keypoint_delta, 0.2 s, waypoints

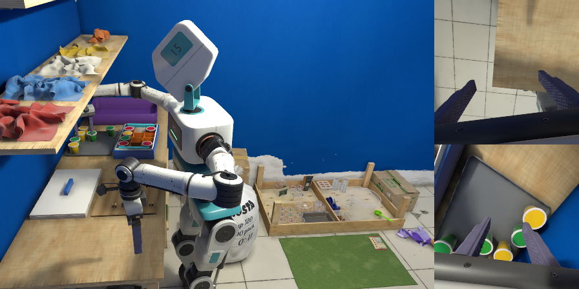R -704 848 1651, -6 99 10, -87 0 -50, 65. L -237 794 822, 0 100 0, -37 0 93, 128. Base. Camera 956, 2 47 88, 100 -5 0

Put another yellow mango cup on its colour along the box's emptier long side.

R471504478481499515496498494 L500500500 B500500500
